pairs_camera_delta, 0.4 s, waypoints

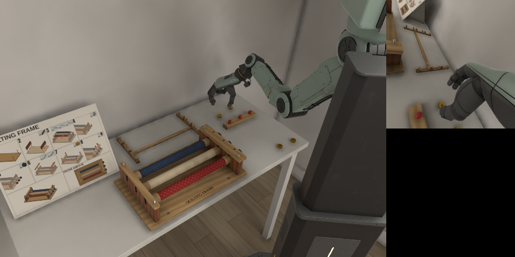R 140 -128 1657, -5 78 63, -97 -20 17, 60, tips 20 16 149, 30 96 150, 9 96 150, -13 49 79. Base. Camera 1871, 4 -77 -63

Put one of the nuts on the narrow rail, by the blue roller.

position x=+0 y=-8 z=+25 rotation rx=+0.3 ry=+3.2 rz=+2.6 grip=-1 thumb thumb_x=+0 thumb_y=+0 thumb_z=+0 index index_x=+0 index_y=+0 index_z=+0 middle middle_x=+0 middle_y=+0 middle_z=+0 ring ring_x=+0 ring_y=+0 ring_z=+0 | base forward=+0 left=+0 turn_left=+0.0
